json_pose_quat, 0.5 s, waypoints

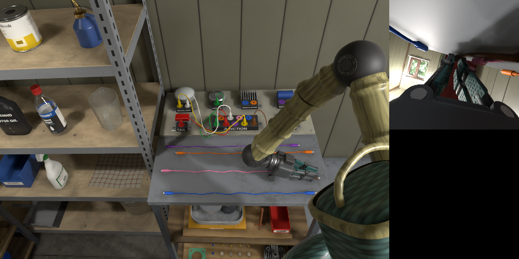R 522 -179 851, -29 -88 -38, 95 -31 0, 11. Base. Camera -71 274 1845, 68 -5 -73, -17 -98 -9
{"arm": {"position": [0.522, -0.179, 0.851], "rotation": [0.325, 0.672, 0.487, -0.453], "gripper": 0.011}, "base": [0.000, 0.000, 0.000]}

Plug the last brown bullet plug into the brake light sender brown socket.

{"arm": {"position": [0.580, -0.185, 0.962], "rotation": [0.182, 0.810, 0.463, -0.309], "gripper": 0.000}}
